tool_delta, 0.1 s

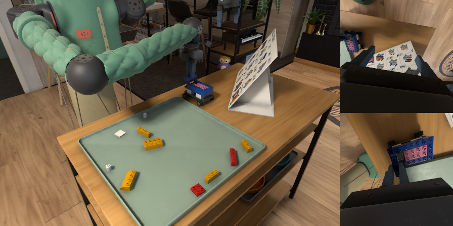R 84 439 988, 0 100 0, 59 0 -81, 15. L 283 258 1203, 0 100 0, 82 0 57, 110. Base. Camera 558, -2 55 83, 100 3 0

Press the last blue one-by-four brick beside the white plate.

R508492508500501493486 L500500500500500500500 B500500500
